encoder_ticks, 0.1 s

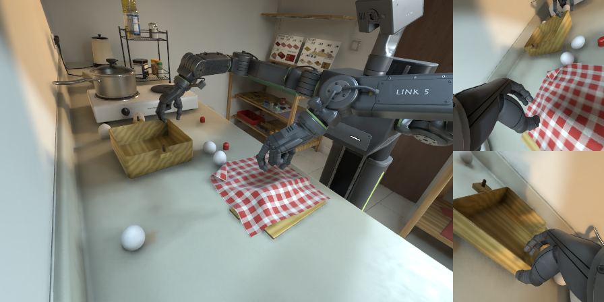R joints 105 66 -100 90 79 -60 28, 595 -375 86, 0 0 -100, 100 0 0, 38, tips 12 15 104, 20 64 105, 5 66 105, -9 34 52, -19 34 46. L joints 124 37 -115 116 83 -52 56, 498 54 113, 0 0 -100, -88 47 0, 28, tips 13 -21 103, 19 -61 105, 5 -63 104, -8 -34 54, -18 -33 49. Torso joints 659. Base. Camera 845 335 403, -50 -70 -52, -84 55 7
3243,2797,908,3076,2952,1365,2371,38,12,15,104,20,64,105,5,66,105,-9,34,52,-19,34,46,3461,2465,744,3363,2989,1461,2685,28,13,-21,103,19,-61,105,5,-63,104,-8,-34,54,-18,-33,49,659,0,0,2048

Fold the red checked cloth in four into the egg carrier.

3259,2809,933,3126,3005,1346,2294,42,12,12,104,20,66,105,5,66,105,-9,34,54,-18,33,49,3407,2462,758,3307,3048,1529,2482,42,13,-12,104,20,-66,105,5,-67,105,-9,-33,55,-18,-33,51,659,0,0,2048
